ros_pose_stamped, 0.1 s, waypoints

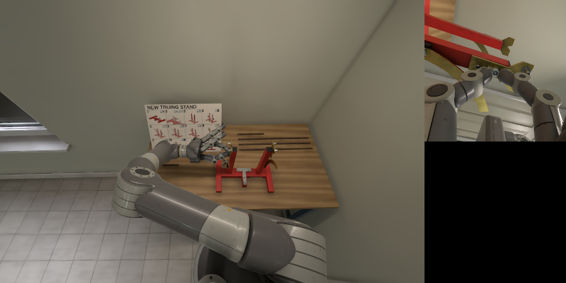R 434 209 256, 21 -98 0, 27 6 96, 8, tips 0 -17 176, 30 123 158, 0 15 178, -30 126 156. Base. Camera 9 172 980, 54 12 -83, 22 -98 0
pose: {position: {x: 0.4342, y: 0.2087, z: 0.2563}, orientation: {x: 0.686, y: 0.171, z: -0.023, w: 0.706}}
gripper: {position: 0.0080}
thumb: {thumb_x: 0.0000, thumb_y: -0.0167, thumb_z: 0.1755}
index: {index_x: 0.0303, index_y: 0.1234, index_z: 0.1582}
middle: {middle_x: 0.0000, middle_y: 0.0146, middle_z: 0.1781}
ring: {ring_x: -0.0303, ring_y: 0.1256, ring_z: 0.1561}
base: {forward: 0.0000, left: 0.0000, turn_left: 0.000}

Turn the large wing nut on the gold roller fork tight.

pose: {position: {x: 0.4340, y: 0.2082, z: 0.2549}, orientation: {x: 0.703, y: 0.083, z: 0.067, w: 0.703}}
gripper: {position: 0.0000}
thumb: {thumb_x: 0.0000, thumb_y: -0.0154, thumb_z: 0.1748}
index: {index_x: 0.0303, index_y: 0.1259, index_z: 0.1565}
middle: {middle_x: 0.0000, middle_y: 0.0113, middle_z: 0.1770}
ring: {ring_x: -0.0303, ring_y: 0.1257, ring_z: 0.1555}
base: {forward: 0.0001, left: 0.0000, turn_left: 0.000}
